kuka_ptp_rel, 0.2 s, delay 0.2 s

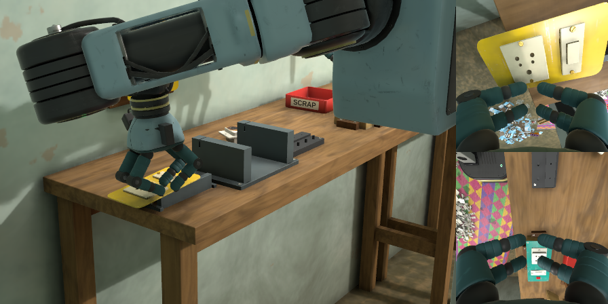R joints 104 91 -104 108 -90 89 -163, 394 -432 144, 0 0 -100, 100 0 0, 14, tips 19 -15 109, 19 15 109, -19 15 109, -19 -15 110. L joints 70 45 -87 110 -101 86 -42, 400 154 32, -11 -4 -99, -28 -96 7, 12, tips 19 14 109, 19 -14 109, -19 -14 109, -19 14 109. Torso joints 673. Base. Camera -313 898 434, 59 -75 -31, -79 -62 0

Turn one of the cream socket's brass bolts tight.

R: GRIP(13.4)
L: PTP_REL {A1 -1.74, A2 0.24, A3 1.94, A4 0.12, A5 -0.20, A6 -1.45, A7 22.54}
